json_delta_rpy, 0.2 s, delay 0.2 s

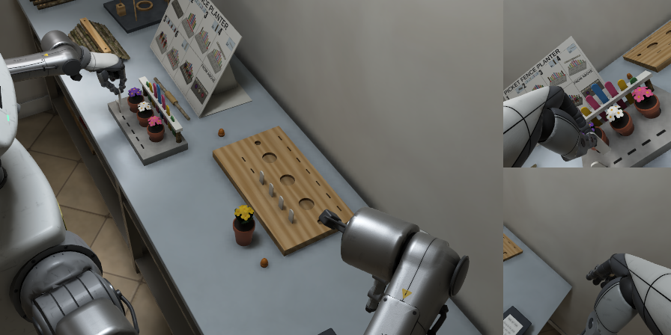R 495 -457 515, 0 0 -100, 100 0 0, 104, tips 9 -10 133, 25 112 135, 7 113 135, -11 113 131. L 551 621 142, 14 -2 -99, -98 13 -14, 0, tips 18 -45 133, 18 -57 135, 7 -48 68, -11 -46 60. Base. Camera -14 -723 1327, 43 53 -73, 79 -61 2

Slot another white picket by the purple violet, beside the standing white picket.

{"left": {"position": {"x": -0.8, "y": -0.2, "z": -5.5}}}
